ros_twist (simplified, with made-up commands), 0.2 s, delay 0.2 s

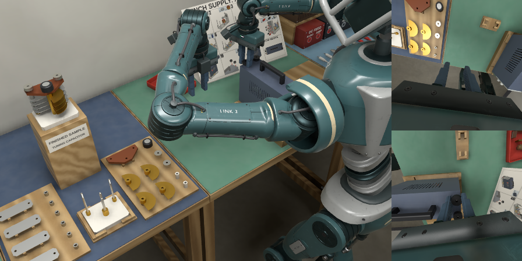R 488 24 193, 0 1 -100, 99 17 1, 22. L 373 298 271, 0 0 -100, 0 -100 0, 34. Base. Camera -459 839 1001, 63 -40 -67, -57 -82 -4

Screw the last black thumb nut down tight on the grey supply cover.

right_twist: {linear: {x: 0.000, y: 0.000, z: 0.000}, angular: {x: 0.00, y: 0.00, z: 0.00}}
right_gripper: {position: 0.035}
left_twist: {linear: {x: 0.000, y: 0.000, z: 0.000}, angular: {x: 0.00, y: 0.00, z: 0.00}}
left_gripper: {position: 0.034}
cmd_vel: {linear: {x: 0.000, y: 0.000}, angular: {z: 0.00}}
